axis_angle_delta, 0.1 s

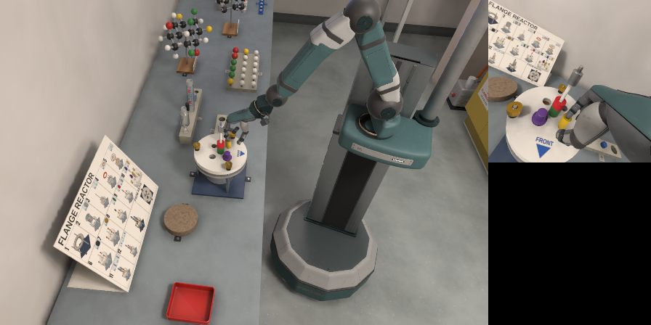R 252 -463 196, 25 -4 -97, 5 -100 6, 16, tips 15 26 124, 14 69 126, 6 44 74. Base. Camera 1177 -126 1173, -64 -20 -74, -35 93 5

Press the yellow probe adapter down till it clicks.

position: 0.0 -1.2 0.1; rotation: 0.92 0.14 -0.36 1.4; gripper: 2.0; thumb: 0.0 0.0 0.0; index: -0.2 0.7 0.1; middle: 0.0 0.0 0.0
base: 0.0 0.0 0.0
